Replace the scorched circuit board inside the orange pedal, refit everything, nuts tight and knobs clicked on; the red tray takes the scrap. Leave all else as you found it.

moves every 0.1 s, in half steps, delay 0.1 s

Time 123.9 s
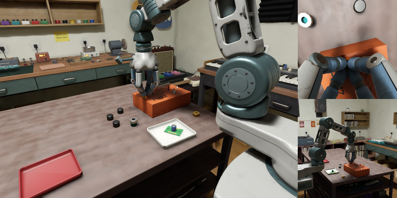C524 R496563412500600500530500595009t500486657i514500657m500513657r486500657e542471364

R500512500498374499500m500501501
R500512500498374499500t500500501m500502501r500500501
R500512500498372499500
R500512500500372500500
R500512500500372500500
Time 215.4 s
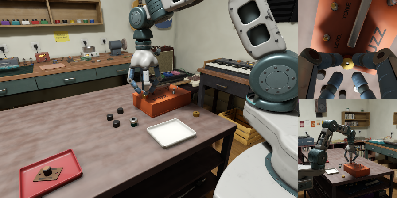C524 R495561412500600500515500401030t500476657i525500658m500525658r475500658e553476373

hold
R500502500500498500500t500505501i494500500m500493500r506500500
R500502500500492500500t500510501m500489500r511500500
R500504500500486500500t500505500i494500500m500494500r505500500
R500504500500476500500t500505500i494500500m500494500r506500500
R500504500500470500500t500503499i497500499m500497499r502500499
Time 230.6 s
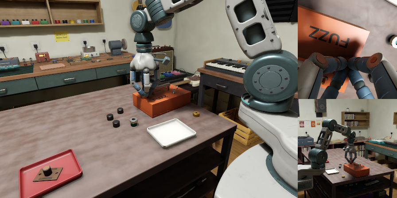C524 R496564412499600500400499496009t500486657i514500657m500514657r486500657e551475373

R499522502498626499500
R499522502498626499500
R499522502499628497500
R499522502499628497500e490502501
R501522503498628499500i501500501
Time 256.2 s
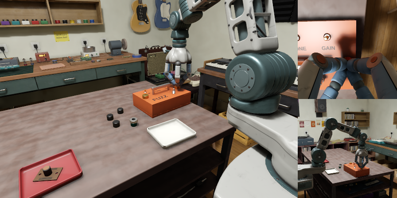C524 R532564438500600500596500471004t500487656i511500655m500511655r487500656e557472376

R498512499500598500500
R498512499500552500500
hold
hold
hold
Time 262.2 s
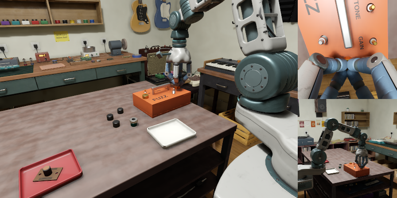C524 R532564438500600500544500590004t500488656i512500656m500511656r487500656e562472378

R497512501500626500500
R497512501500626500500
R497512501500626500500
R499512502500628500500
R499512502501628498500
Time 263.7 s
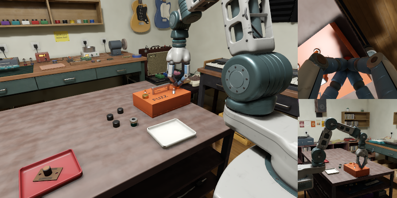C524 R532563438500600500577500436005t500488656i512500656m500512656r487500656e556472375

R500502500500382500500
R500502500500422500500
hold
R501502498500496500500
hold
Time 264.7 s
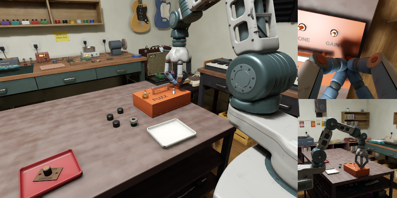C524 R532563438500600500600500507005t500488656i512500656m500512656r487500656e559472376

R497502501500392500500
R500502500498380499500
R500502500498376499500
R500502500499376502500
R500502500499376502500
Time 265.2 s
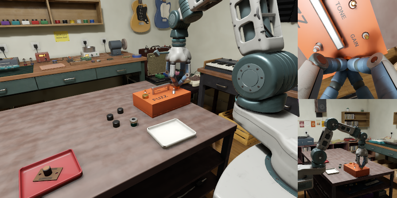C524 R532563438501600500558500582005t500488656i512500656m500512656r487500656e561472378

R500502500500376500500
R500502500500376500500
R500502500500376500500
R500502500499376502500
R500502500500376500500
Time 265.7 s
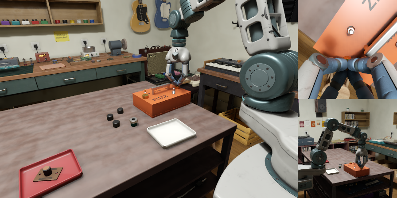C524 R532563438500600500442500581005t500488656i512500656m500512656r487500656e565473379

R500502500500378500500
R500502500500378500500
R500504500500376500500e517508507
R500504500500376500500
R503502499500376500500
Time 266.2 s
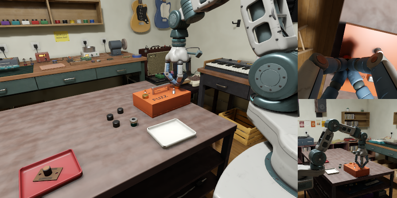C524 R532563438500600500401500483005t500488656i512500656m500512656r487500656e568474380

R500502500500376500500
R498502499500376500500
R500502500500376500500
R500504500500380500500
R500514500500402500500
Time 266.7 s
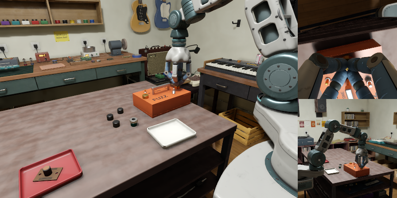C524 R532563438500600500461500408005t500488656i512500656m500512656r487500656e570475381

R500524500500440500500
R500522500500512500500
R500522500498582499500
R500522500497618501500
R500522500497626501500
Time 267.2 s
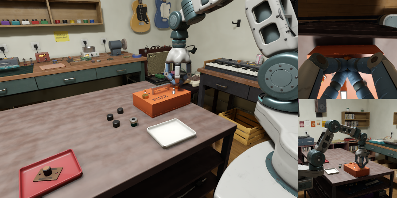C524 R532564438500600501471501404004t500488656i512500655m500512655r487500656e570476382

R498522499498626499500
R498522499498628499500
R498522499498628499500e495500501
R498522499498626499500
R498522499498626499500
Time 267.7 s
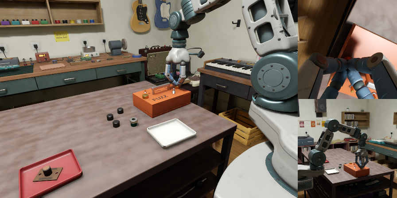C524 R532564438500600501401500485004t500488656i512500655m500512655r487500656e568474381

R498522499497626501500
R498522499499626502500
R498522499500626500500
R497522498498626499500
R496522500498626499500
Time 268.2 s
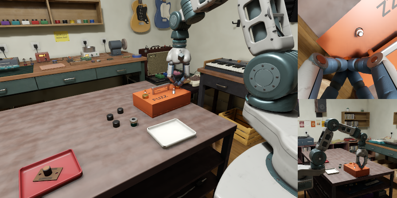C524 R532564438500600501443500582004t500488655i512500655m500512655r487500656e566473380

R497522501500628500500
R497522501500628500500
R497522501500626500500e488500500
R497522501498626499500e488502500
R497522501500626500500e485500498
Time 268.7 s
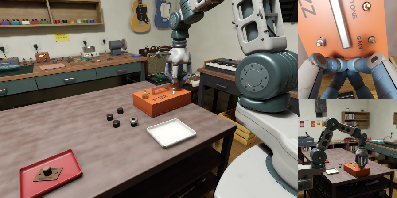C524 R532564438500600500539500592004t500488655i512500655m500511655r487500656e562472378

R497522501500628500500e483500497
R497522501498626499500
R497522501498626499500
R497522501498626499500
R497522501500628500500
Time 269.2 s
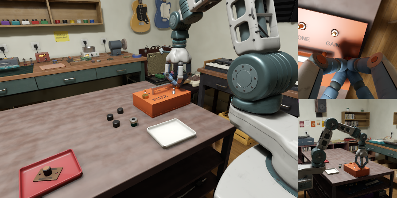C524 R532564438500600500600500494004t500488655i512500655m500512655r487500656e559472377

R497522501498628499500
R497522501498618499500
R498522499498576499500
R500522500498532499500
hold
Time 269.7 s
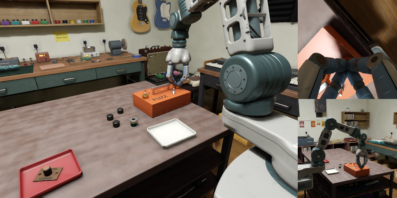C524 R532564438500600501560501420004t500489655i512500655m500512655r487500656e555472375

hold
R500508500498476499500
R500498500498444499500
R498496499500412500500
R499498497500390500500e522498506
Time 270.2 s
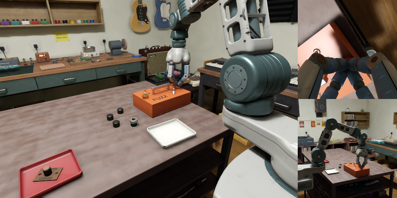C524 R532564438500600500572500430004t500488656i512500656m500512656r487500656e555472375

R501500498500380500500
R502504501499384502500
R500504500499428502500
R500504500500474500500
hold
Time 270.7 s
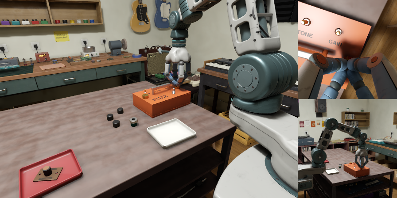C524 R532563438500600500599500516004t500488656i512500656m500512656r487500656e559472377

hold
R500514500500476500500
R500524500500464500500
R500522500500516500500
R501522498497582501500
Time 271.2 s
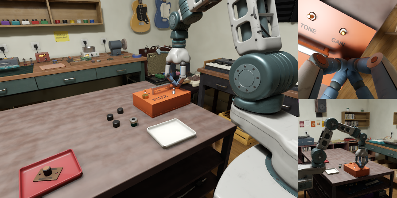C524 R532564438500600501596500528003t500489656i512500656m500511655r487500655e560472377

R500522500498618499500
R500522500498626499500
R500522500498628499500
R503522499498620499500
R503522499498578499500
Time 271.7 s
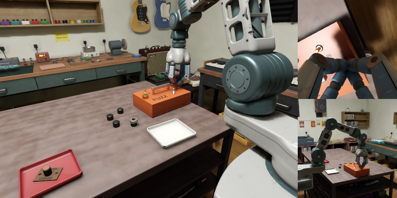C524 R532564438499600501574501433002t500489655i512500655m500511655r487500656e556472376

hold
hold
hold
R501494494497498498500t500497501i501500501m500501501r500500501
R494468487497488498500t500491502i507500502m500508502r494500501
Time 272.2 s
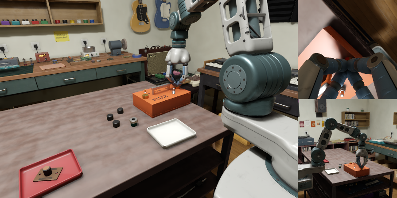C524 R532564438500600501557501418003t500489655i512500655m500511655r487500656e554472375

R471450467498456499500t500486502i513500502m500514502r488500502e507486469
R450454443498422499500t500486501i514500501m500515501r486500501
R440476429497404498500
R434494426497398498500
R434502424496396500500t500499500
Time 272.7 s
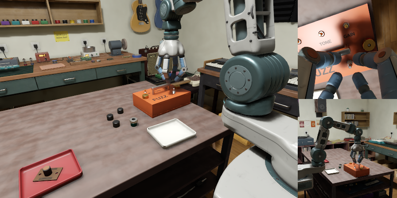C524 R521555426502600499593498463035t500472657i527500657m500527657r473500657e555469367

R435502425496396500500
R434502426494396499500
R434502426493396500500
R434502426493396500500
R435502425493396500500
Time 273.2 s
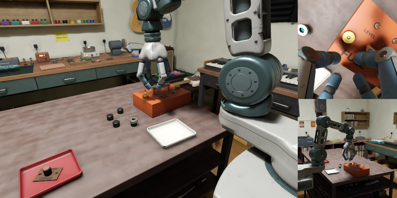C524 R504555406504600498584498554037t500472657i528500657m500528657r472500658e551468360

R434504426492396502500e481504496
R436506427492396502500
R442520433492396502500
R449536442492402502500
R468550465494424503500
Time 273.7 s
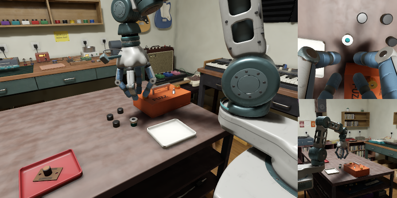C524 R488557387506600496505503600037t500472657i528500657m500528657r472500657e545469358

R488552486496452502500
R499534497496478502500
hold
hold
hold
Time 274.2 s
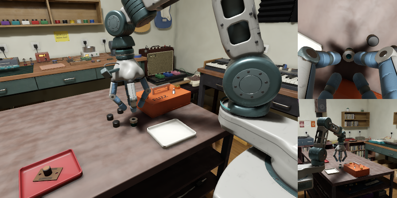C524 R485565384506600495474506596037t500472657i528500657m500528657r472500657e540471359

hold
R500522500
R502542501
R500554500
R500552500
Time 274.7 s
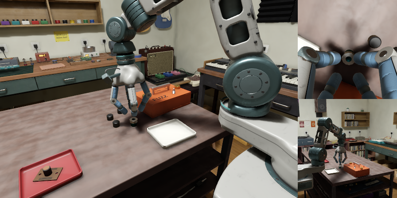C524 R485570384506600495475506597037t500472657i528500657m500528657r472500657e539471360

R500544500
R500536500
R502522501
hold
R500502500
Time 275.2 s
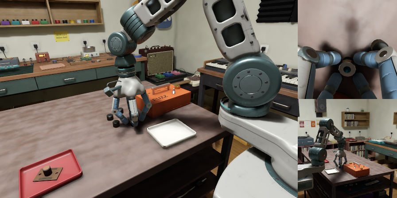C524 R485579384507600495475507597037t500472657i528500657m500528657r472500657e534474362

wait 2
Rt500505500i496500500m500496500r505500500
hold
Rt500505500i496500500m500496500r505500500
Rt500505500i496500500m500496500r505500500
Rt500505500i496500500m500496500r505500500
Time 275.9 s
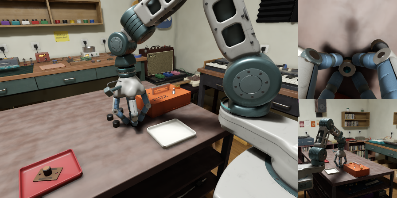C524 R485579384506600495475506597029t500477657i524500657m500524657r476500658e534474362

Rt500501500i495500500m500496500r505500500
Rt500502499i497500499m500497499r504500498
Rt500505497i493500496m500493496r508500495
Rt500506497
hold
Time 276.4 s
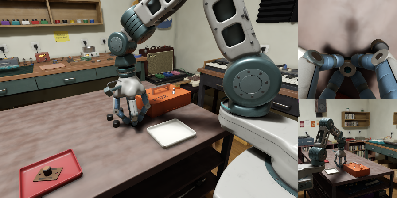C524 R485579384506600495475506597024t500479657i522500657m500522657r479500657e534474362

Rr507500497
hold
hold
R500474500500484500500
R501444503499464502500
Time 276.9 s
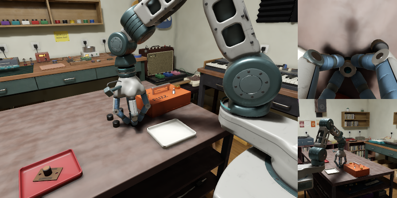C524 R485579384507600495474507596023t500480657i522500657m500522657r479500657e534474362

R511418509498436503500
R520410517495414504500
R533422531497402505500
R541446541497398505500
R552468549499398506500
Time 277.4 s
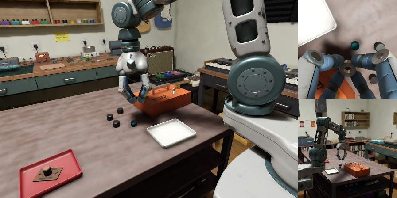C524 R490558389505600497419505558023t500480657i522500657m500522657r479500657e546470360

R558484555500398504500
R561494557501396505500
R563500558502396504500
R562502560503396502500
R564502561505396503500
